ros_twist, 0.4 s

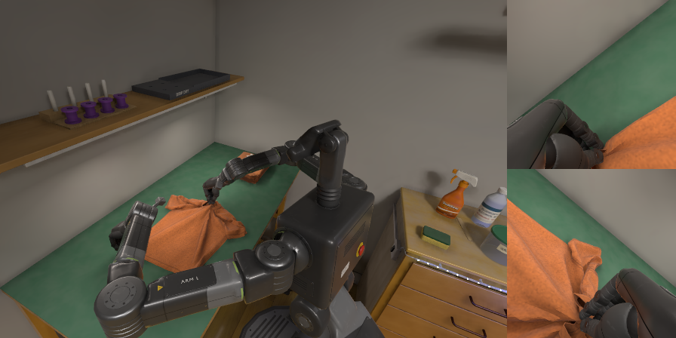R 536 17 59, 1 0 -100, 96 30 1, 0, tips 15 40 125, 22 51 126, 2 48 125, -12 47 122, -28 49 109. L 567 365 29, -1 -1 -100, -94 -34 2, 0, tips 15 -40 125, 22 -51 126, 2 -48 126, -13 -47 122, -28 -49 109. Base. Camera -144 584 776, 54 -66 -52, -74 -67 8

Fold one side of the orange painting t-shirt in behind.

right_twist: {linear: {x: 0.005, y: -0.012, z: -0.064}, angular: {x: 0.00, y: 0.00, z: 0.00}}
right_gripper: {position: 0.000}
right_thumb: {thumb_x: 0.000, thumb_y: 0.000, thumb_z: 0.000}
right_index: {index_x: 0.000, index_y: 0.000, index_z: 0.000}
right_middle: {middle_x: 0.000, middle_y: 0.000, middle_z: 0.000}
right_ring: {ring_x: 0.000, ring_y: 0.000, ring_z: 0.000}
right_little: {little_x: 0.000, little_y: 0.000, little_z: 0.000}
left_twist: {linear: {x: 0.000, y: 0.000, z: 0.000}, angular: {x: 0.00, y: 0.00, z: 0.00}}
left_gripper: {position: 0.000}
left_thumb: {thumb_x: 0.000, thumb_y: 0.000, thumb_z: 0.000}
left_index: {index_x: 0.000, index_y: 0.000, index_z: 0.000}
left_middle: {middle_x: 0.000, middle_y: 0.000, middle_z: 0.000}
left_ring: {ring_x: 0.000, ring_y: 0.000, ring_z: 0.000}
left_little: {little_x: 0.000, little_y: 0.000, little_z: 0.000}
cmd_vel: {linear: {x: 0.000, y: 0.000}, angular: {z: 0.000}}
